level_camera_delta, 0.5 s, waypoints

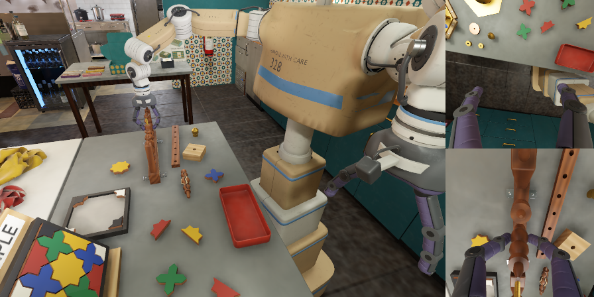R -313 469 864, -1 100 0, 96 1 27, 25, tips 0 -22 146, 0 20 146. L 222 278 223, 0 100 0, -47 0 88, 126, tips 0 75 146, 0 -74 147. Base. Camera 599, 0 56 83, 100 0 0

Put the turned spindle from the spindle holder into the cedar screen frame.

R500516500500500500485t500513495i500482493 L500500500
